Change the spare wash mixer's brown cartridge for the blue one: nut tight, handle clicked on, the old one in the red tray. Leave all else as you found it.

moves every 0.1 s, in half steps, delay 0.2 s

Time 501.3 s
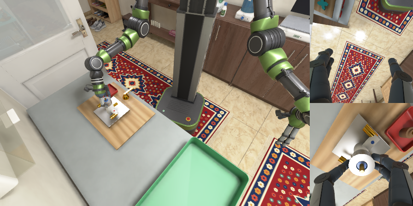C554 R419675379501600502503498600045t500469645i512531646m488530646e470611464 L642673327500600500541500591126t500575645i512426647m488426647e610597391

R494502500497542503500t500499500i500501500m500501500
Rt500498500i500502500m500502500
Rt500497500i500503500m500503500
R497500499t500497500i500503500m500502500
R498500501498502501500
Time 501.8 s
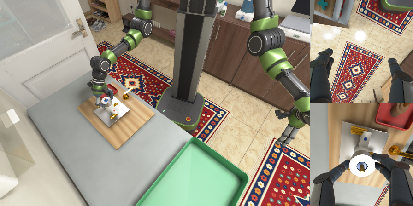C554 R419675379501600501542499591050t500467645i512533646m488533646e474612466 L642673327500600500541500591126t500575645i512426647m488426647e610597391

Rm500501500
hold
hold
R501500502500468500500
R501500502500432500500
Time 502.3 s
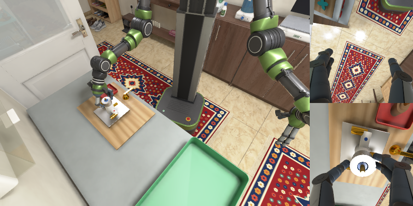C554 R418675379500600500543500590054t500464645i512535646m488536646e475612466 L642673327500600500541500591126t500575645i512426647m488426647e610597391

R501500502500396500500
R501502502500374500500t500499500m500501500
R500500500497362499500i500501500
R497500499497356499500
R497498499497354499500
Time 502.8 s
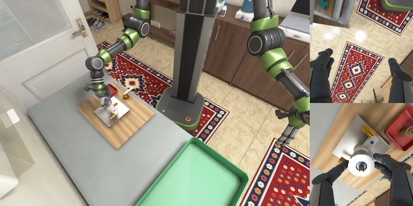C554 R419675380500600502486498599055t500464645i512535646m488536646e471611464 L642673327500600500541500591126t500575645i512426647m488426647e610597391

R500500500497354499500
R501500502497354497500
R501500504499354496500
R501498504501354497500
R501498504501356497500
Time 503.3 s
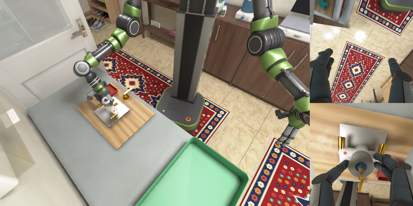C554 R419675379499600500408499538056t500463645i512536646m488536646e459602452 L642673327500600500541500591126t500575645i512426647m488426647e610597391

R501498504501356497500
R501498504501356497500
R501498504501354497500t500500501
R501498504502354499500
R501498504502354499500
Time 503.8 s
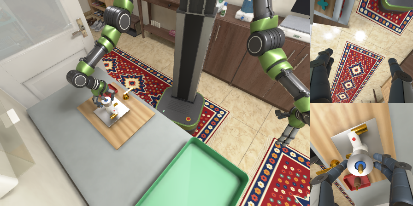C554 R418675380499600499420499440056t500463645i512536646m488536646e451586435 L642673327500600500541500591126t500575645i512426647m488426647e610597391

R501500504500354500500
R501500502500354500500
R499500504501354502500
R497500505503356501500
R499502504503356501500
